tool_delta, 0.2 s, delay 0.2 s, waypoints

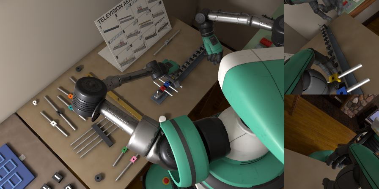R 338 919 712, 1 100 -3, 57 -3 -82, 28, tips 15 25 124, 24 68 125, 6 68 125, -10 40 66, -22 39 60. L 142 955 624, 7 99 8, -65 11 -75, 13, tips 14 -32 124, 23 -60 126, 6 -61 125, -10 -43 56, -22 -42 51. Base. Camera 1835, 0 87 48, 100 0 0

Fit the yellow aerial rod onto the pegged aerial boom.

R500500500500500500499t500500500i500500500m500500500r500501499l500500499 L501500507500500499487t502483494i499509497m500506497r500501500l501500500 B500500500
